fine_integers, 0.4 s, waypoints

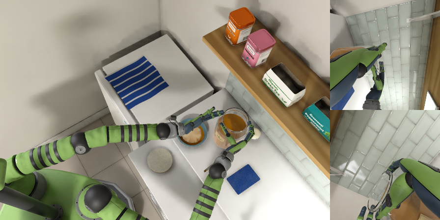R 527 -777 380, 97 25 -1, 25 -97 -2, 117, tips 6 -18 143, 18 113 141, 5 113 142. L 455 -692 438, -26 -92 30, -87 36 34, 33, tips 63 -122 85, 27 -162 112, 4 -178 113. Camera -97 -590 1668, 44 11 -89, 21 -98 -2
52701,-77704,38045,-20920,-2416,-20607,11677,643,-1843,14344,1827,11335,14129,533,11334,14236,45527,-69191,43840,9646,-8823,7914,3292,6272,-12221,8468,2667,-16203,11222,421,-17824,11318

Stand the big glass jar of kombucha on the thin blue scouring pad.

43705,-80593,39305,-21259,-2564,-21646,10164,1447,1065,14941,2190,8011,14411,602,9262,14322,37424,-72563,44408,9186,-9006,7212,1814,6295,-12188,8484,2724,-16202,11248,763,-14242,14394
